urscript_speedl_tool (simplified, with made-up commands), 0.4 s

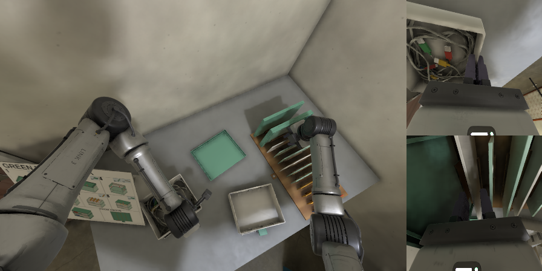R 374 729 312, -9 98 18, 44 21 -88, 25. L -57 718 1, 1 100 0, 57 0 -82, 3. Base. Head 17 66. Camera 816, 0 91 41, 100 0 0

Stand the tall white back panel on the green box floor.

right: speedl(in_tool([0.001, 0.000, 0.029, 0.01, 0.01, 0.02]), a=5)
right: rq_move(209)
left: speedl(in_tool([0.000, 0.000, 0.000, 0.00, 0.00, 0.00]), a=5)
left: rq_move(254)
set_base([0.000, 0.000, 0.000])
set_head([0.00, 0.00])
